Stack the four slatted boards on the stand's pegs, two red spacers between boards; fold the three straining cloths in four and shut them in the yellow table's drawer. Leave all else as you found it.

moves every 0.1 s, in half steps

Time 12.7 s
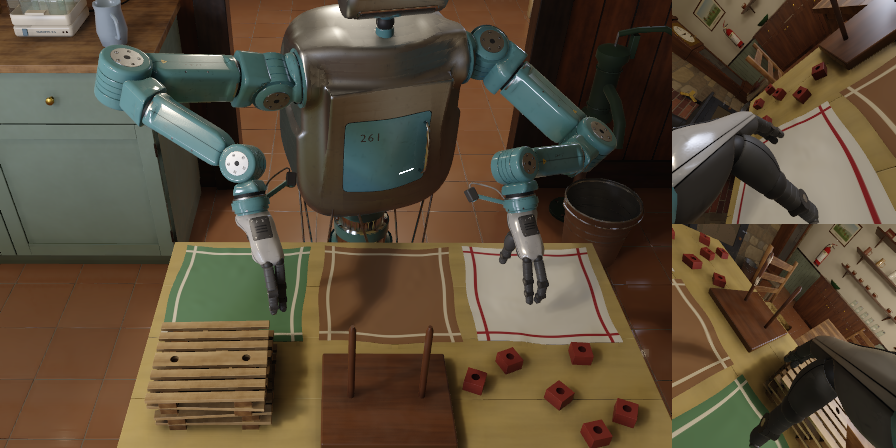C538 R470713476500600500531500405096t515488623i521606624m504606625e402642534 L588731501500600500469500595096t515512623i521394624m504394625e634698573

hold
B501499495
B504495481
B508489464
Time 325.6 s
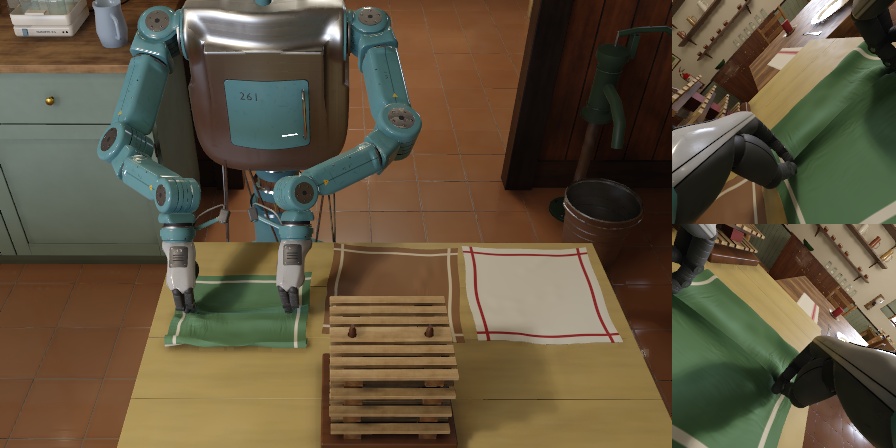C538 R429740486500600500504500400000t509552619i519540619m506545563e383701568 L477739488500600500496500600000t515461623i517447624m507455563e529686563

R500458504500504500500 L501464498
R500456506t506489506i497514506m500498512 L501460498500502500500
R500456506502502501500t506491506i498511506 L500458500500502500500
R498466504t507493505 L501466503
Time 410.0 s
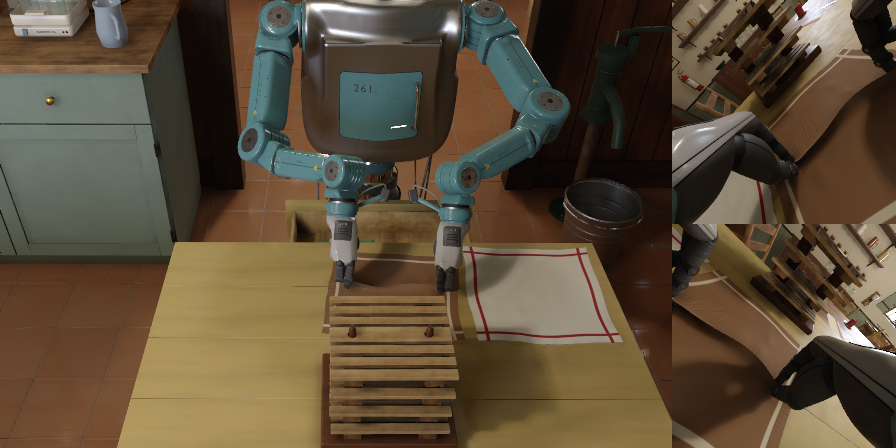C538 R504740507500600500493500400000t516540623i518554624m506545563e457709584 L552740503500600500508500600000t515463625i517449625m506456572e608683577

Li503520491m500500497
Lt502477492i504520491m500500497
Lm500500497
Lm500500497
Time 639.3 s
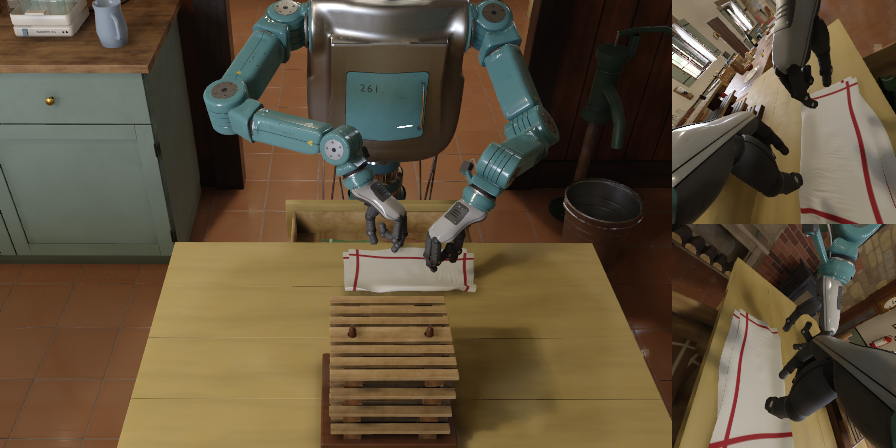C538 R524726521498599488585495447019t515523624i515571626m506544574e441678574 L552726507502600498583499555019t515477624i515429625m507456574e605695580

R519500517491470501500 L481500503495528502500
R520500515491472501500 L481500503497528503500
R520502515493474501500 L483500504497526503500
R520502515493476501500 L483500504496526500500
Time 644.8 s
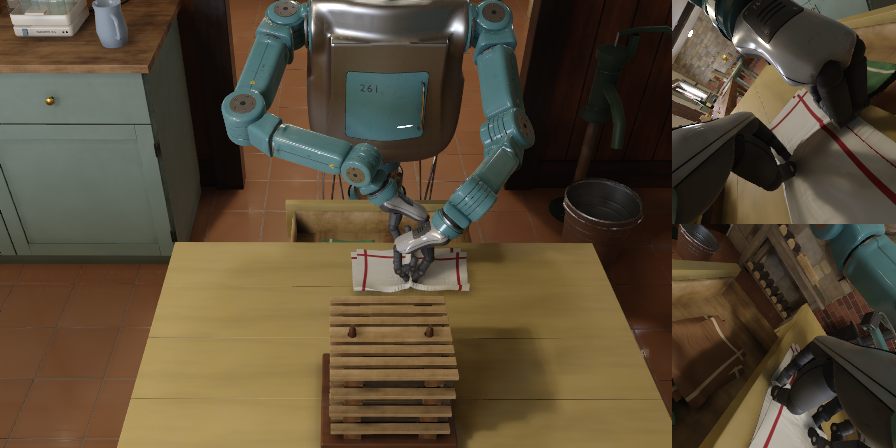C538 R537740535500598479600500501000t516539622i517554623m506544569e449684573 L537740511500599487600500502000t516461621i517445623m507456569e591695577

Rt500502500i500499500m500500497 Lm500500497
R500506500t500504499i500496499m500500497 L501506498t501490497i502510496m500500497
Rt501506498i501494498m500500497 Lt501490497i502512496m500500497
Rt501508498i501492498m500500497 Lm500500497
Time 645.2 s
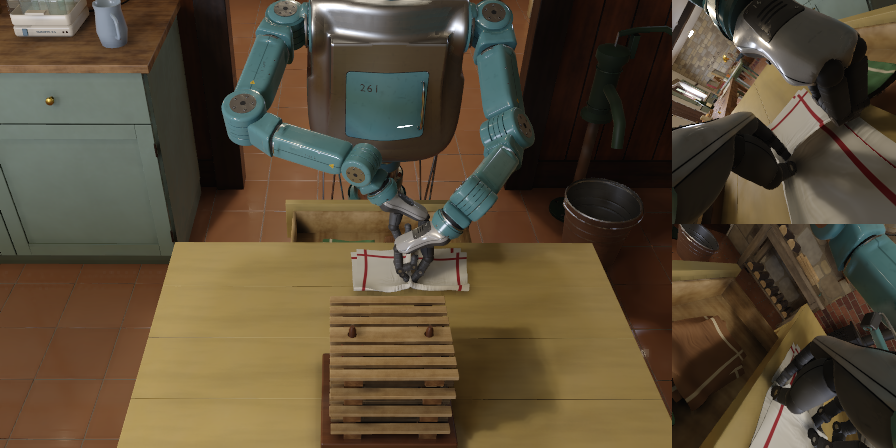C538 R537740535500598479600500501000t516539622i517554623m506544566e449684573 L537740510500599487600501502000t516460622i517445623m507456566e591695577

Rt501510497i502491497
Rt501511496i502490496m500501498 L501506498t501489496m500499498
Rt501512496i502489496 Lt501488496i502512495
hold
hold
Rt501513495i502488495 L503506499i502513495
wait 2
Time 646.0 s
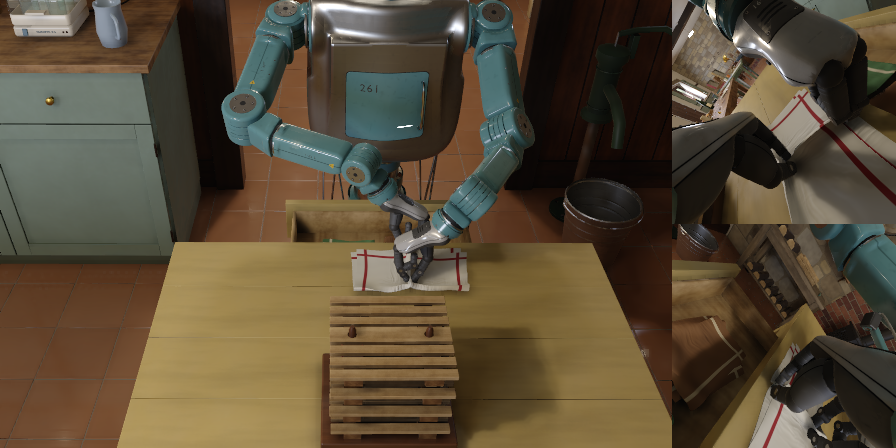C538 R537740535500598479600500501000t516539623i517554624m506545563e449684573 L537740510500599487600501502000t515460622i516445624m507455563e591695577

R498502499 L501500498
R498496499 L503494499501500498500
R500486500 L502486501
R500476500t501511496i501491496 L500478500t502487496
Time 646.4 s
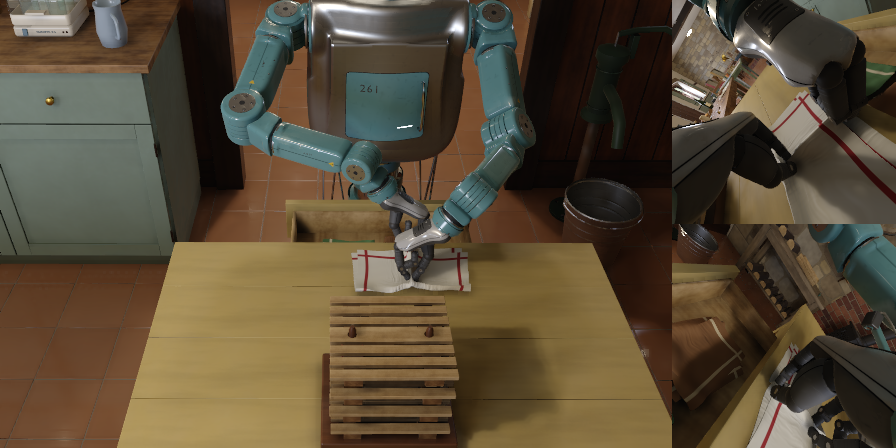C538 R537738535500598479600500502000t516539623i518554624m506545563e449684573 L537738511501599488600500502000t515460623i516445624m507455563e591695577

R500474500t500505499i500496499 L500474500
R498476499t499503499i499498499 L500476500502500501500t502487495
R500476500t500504499i500497499 L500478500i503515494
R500478500 L500478500
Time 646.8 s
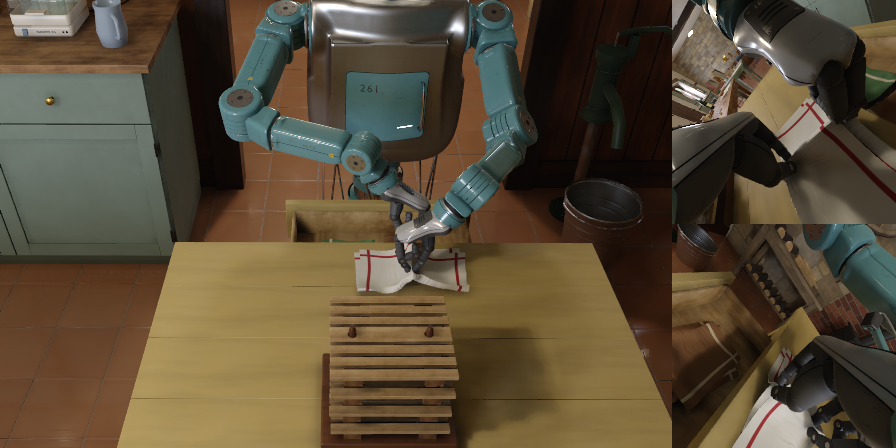C538 R537733535500598479600500502000t516539623i517554624m506545563e448681572 L537733511500599488600500502000t515460623i516445624m507455563e592693576

R500482500 L500482500
R500488500 L500488500
hold
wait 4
L502502501
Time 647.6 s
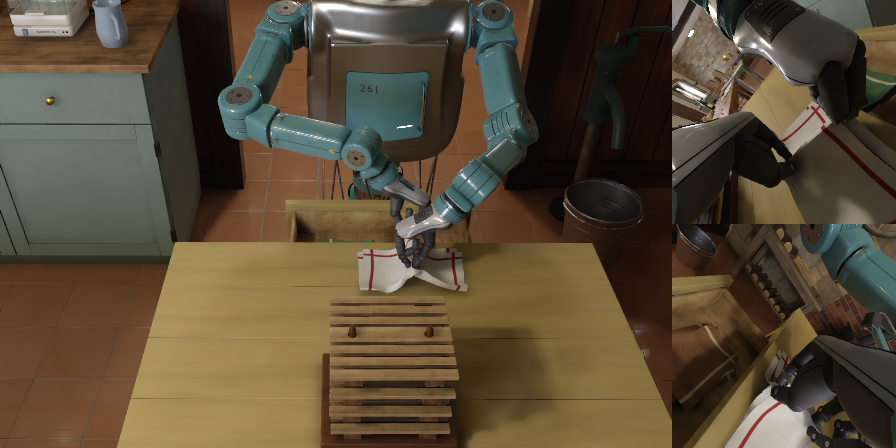C538 R537731535500598479600500501000t516539623i517554624m506545563e448680572 L537730510500599488600500502000t516460623i518445624m507455563e592692576

hold
hold
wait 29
R500494500 L500494500
R499486502 L500486500
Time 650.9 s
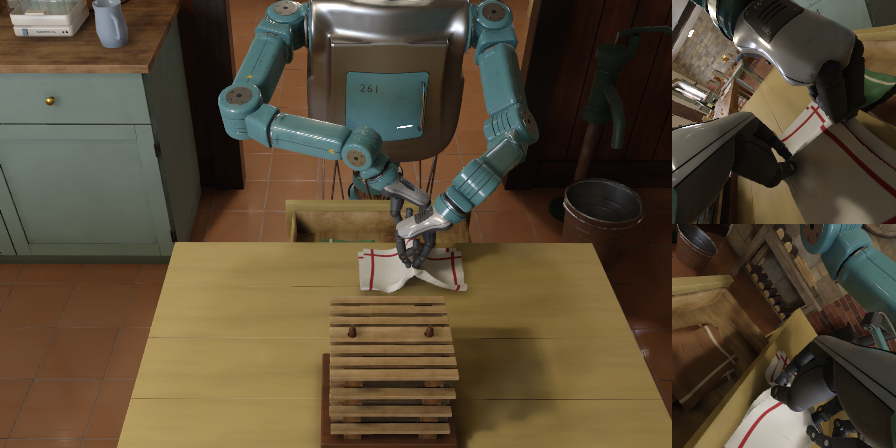C538 R537731535500598479600500501000t516540623i517555624m506545563e448680572 L537731511500599488600500502000t516460623i518445624m507455563e592692576

R499478502 L500478500
R500472500 L500472500
R500470500 L500470500
R500470500 L499470502
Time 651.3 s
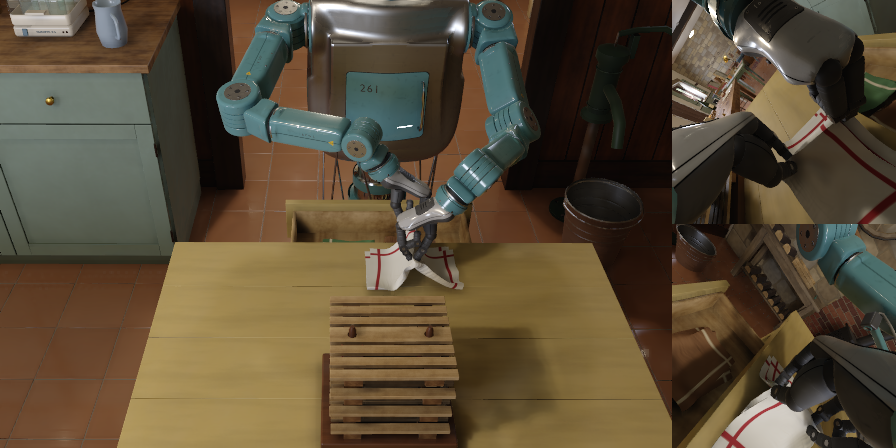C538 R537725535500598479600500502000t516540623i517555624m506545563e448677571 L537725511500599488600500502000t516460623i518445624m507455563e593690575

R500470500 L497470501
R500470500 L500470500
R499470502e496478498 L499470502
R499470502 L499470502
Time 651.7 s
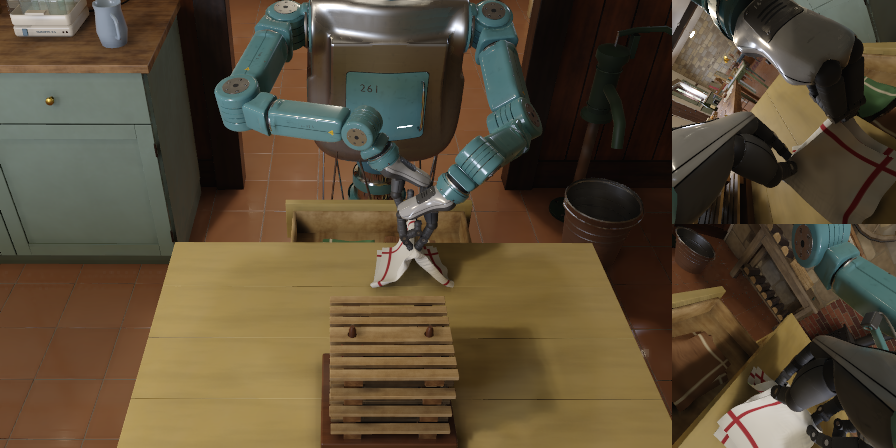C538 R537718535500598479600500501000t516540623i517554624m506545563e447673571 L537718511500599488600500502000t516460623i518445624m507455563e593687574

R500470500 L500470500
R500470500 L498470499
R500468500501500498500 L498470499
R499470502 L499470502
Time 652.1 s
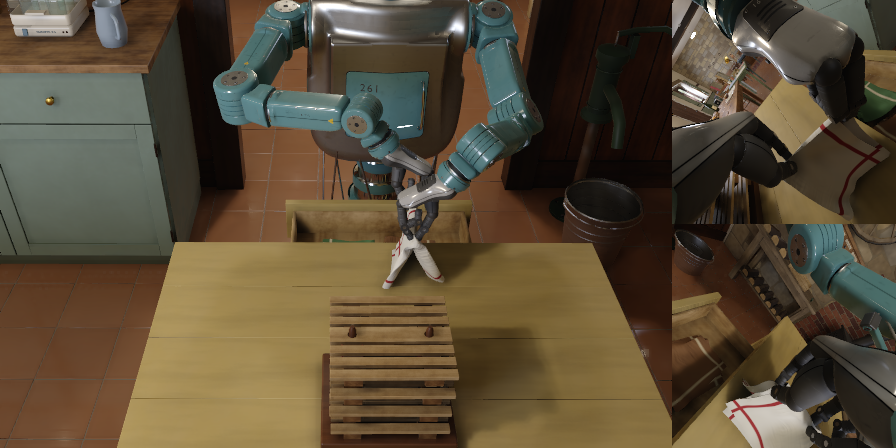C538 R537711535500598479600500501000t516540623i517554624m506545563e447670570 L537712511500599488600500502000t516460623i518445624m507455563e593684573

R499472502 L499470502
R500472500 L500472500
R500478500 L500480500
R500486500 L500486500
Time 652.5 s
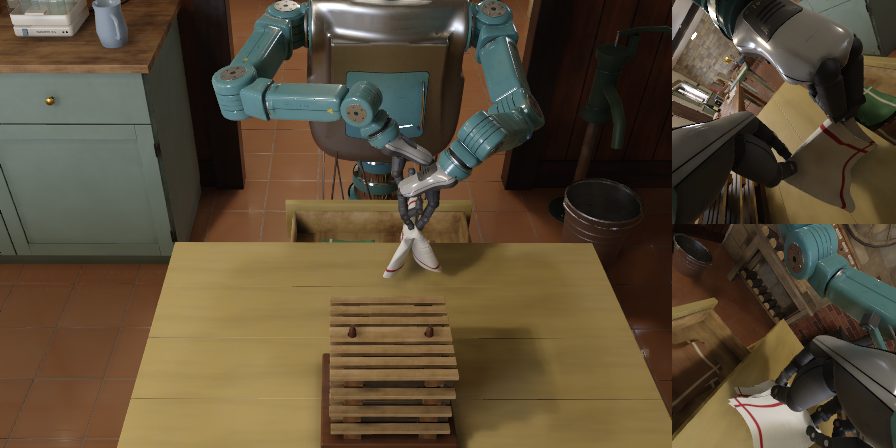C538 R537706535501598480600500501000t516540623i517554624m506545563e447667570 L537706511500599488600500502000t516460623i518445624m507455563e593681572

hold
L500498500498502499500
hold
hold
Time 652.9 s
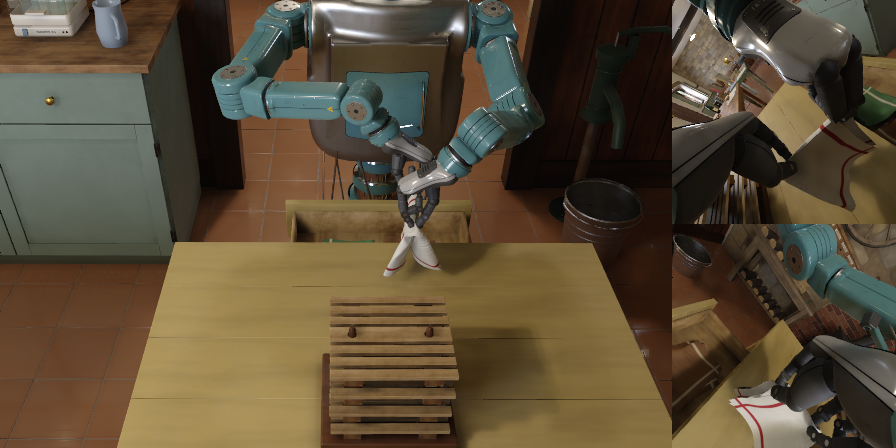C538 R537705535501598480600500501000t516540623i517554624m506545563e447667570 L537705511500599487600500501000t516460623i518445624m507455563e592680572

hold
hold
hold
hold
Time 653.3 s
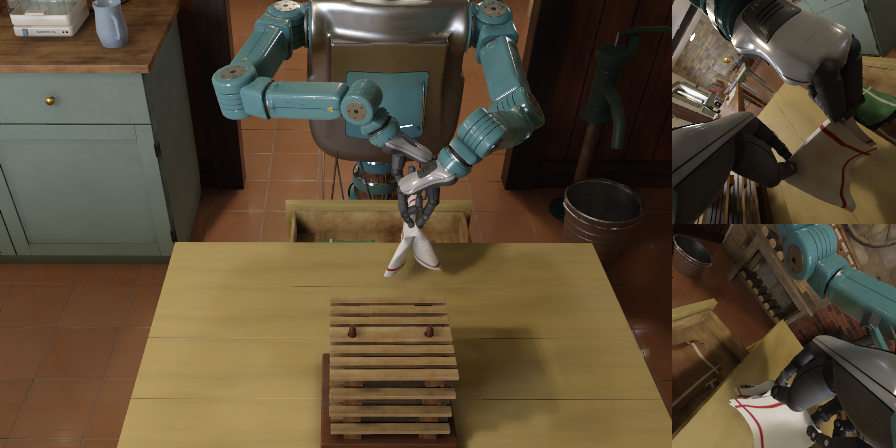C538 R537705535501598480600500501000t516540623i517554624m506545563e447667570 L537705511500599487600500501000t516460623i518445624m507455563e592680572

hold
hold
hold
hold
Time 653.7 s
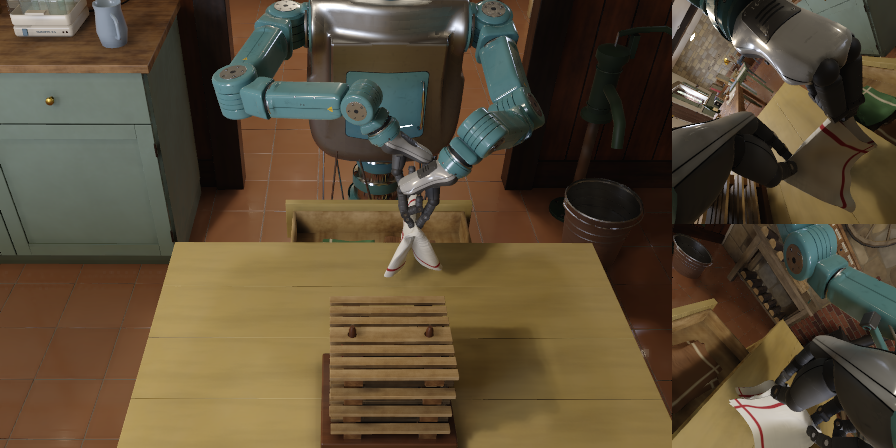C538 R537705535501598480600500501000t516540623i517554624m506545563e447667570 L537705511500599487600500501000t516460623i518445624m507455563e592680572

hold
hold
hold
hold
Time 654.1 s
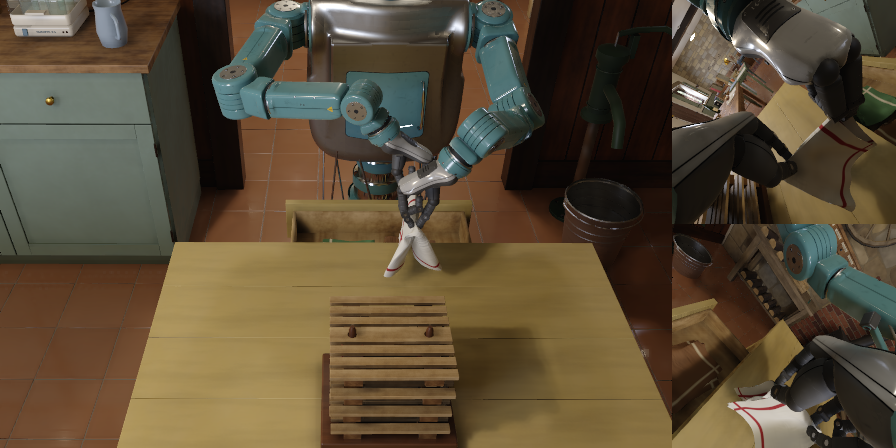C538 R537705535501598480600500501000t516540623i517554624m506545563e447667570 L537705511500599487600500501000t516460623i518445624m507455563e592680572

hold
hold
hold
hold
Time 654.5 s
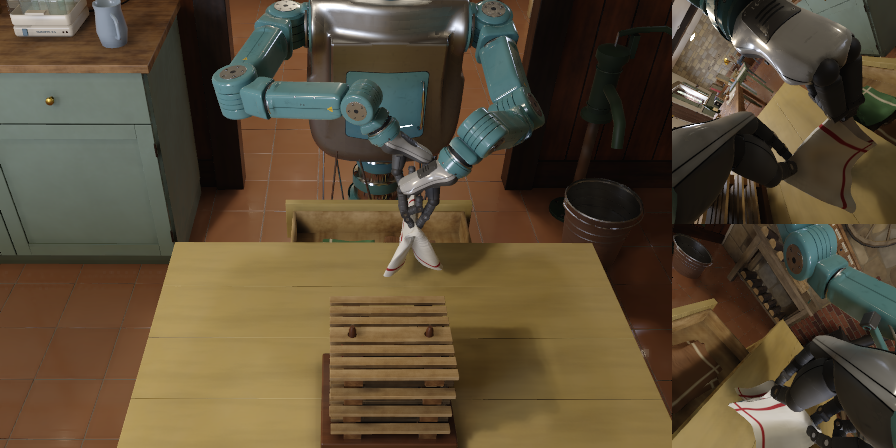C538 R537705535501598480600500501000t516540623i517554624m506545563e447667570 L537705511500599487600500501000t516460623i518445624m507455563e592680572

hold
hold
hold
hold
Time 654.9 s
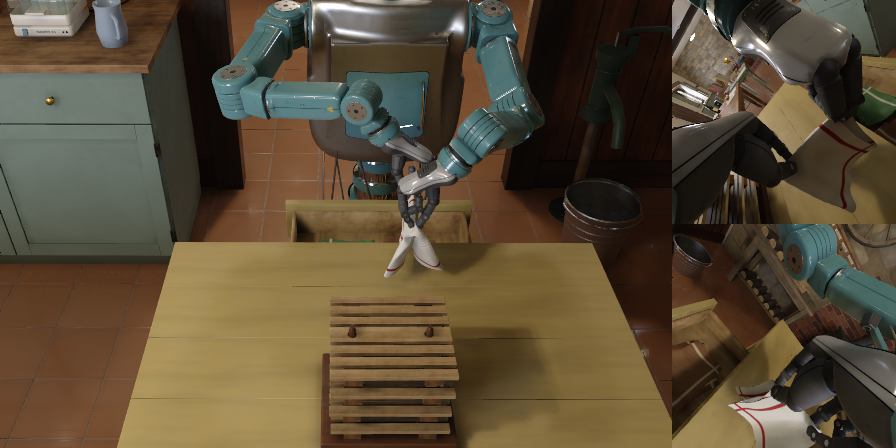C538 R537705535501598480600500501000t516540623i517554624m506545563e447667570 L537705511500599487600500501000t516460623i518445624m507455563e592680572

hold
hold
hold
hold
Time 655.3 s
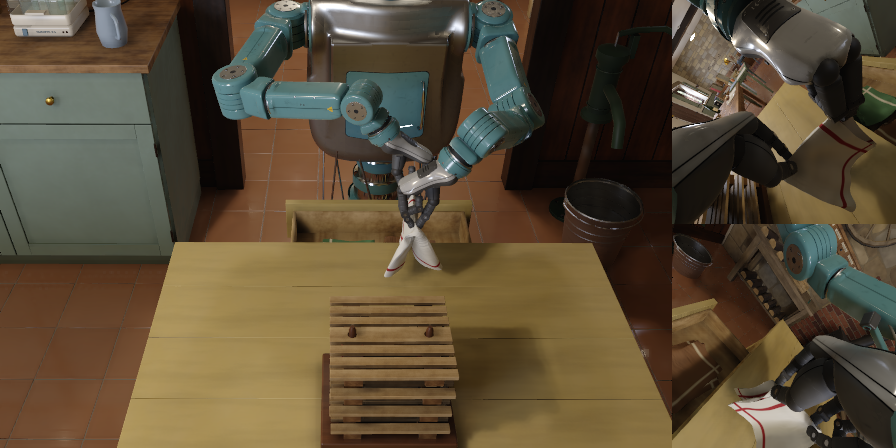C538 R537705535501598480600500501000t516540623i517554624m506545563e447667570 L537705511500599487600500501000t516460623i518445624m507455563e592680572

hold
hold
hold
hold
